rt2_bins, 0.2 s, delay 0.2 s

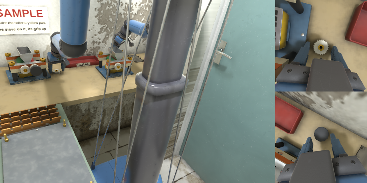R 650 -197 80, 37 28 -89, 62 -78 0, 52. L 564 211 25, 37 4 -93, 12 -99 0, 62. Base. Camera -563 411 572, 70 -50 -51, -52 -85 12

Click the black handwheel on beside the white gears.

0 128 128 128 128 128 128 114 128 128 128 128 128 128 86 128 128 128
